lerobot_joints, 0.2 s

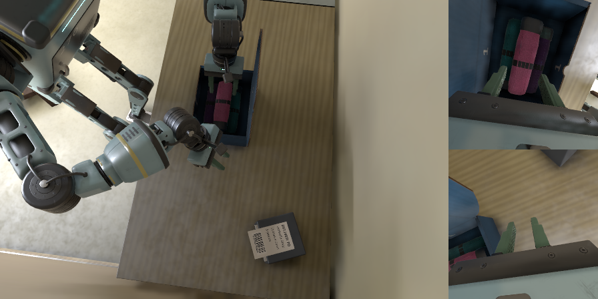R joints 114 36 -94 97 57 -69 64, 634 -168 106, 50 2 -86, 7 -100 1, 30. L joints 108 26 -83 93 81 -78 -7, 543 50 102, 7 -24 -97, -96 -28 0, 61. Torso joints 368. Base. Camera 740 -401 986, -12 29 -95, 92 39 0
{"right_j1.pos": 113.7, "right_j2.pos": 36.3, "right_j3.pos": -93.9, "right_j4.pos": 96.9, "right_j5.pos": 56.7, "right_j6.pos": -68.7, "right_j7.pos": 64.0, "right_grip.pos": 27, "left_j1.pos": 107.9, "left_j2.pos": 25.6, "left_j3.pos": -83.2, "left_j4.pos": 93.1, "left_j5.pos": 81.1, "left_j6.pos": -77.9, "left_j7.pos": -7.1, "left_grip.pos": 55, "t1.pos": 368.2, "forward.pos": 0.0, "left.pos": 0.0, "turn_left.pos": 0.0}

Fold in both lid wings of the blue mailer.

{"right_j1.pos": 113.5, "right_j2.pos": 37.3, "right_j3.pos": -93.7, "right_j4.pos": 96.9, "right_j5.pos": 56.7, "right_j6.pos": -68.8, "right_j7.pos": 64.0, "right_grip.pos": 27, "left_j1.pos": 107.9, "left_j2.pos": 25.6, "left_j3.pos": -83.2, "left_j4.pos": 92.9, "left_j5.pos": 81.1, "left_j6.pos": -77.9, "left_j7.pos": -7.2, "left_grip.pos": 56, "t1.pos": 368.3, "forward.pos": -3.6, "left.pos": -3.3, "turn_left.pos": 1.0}
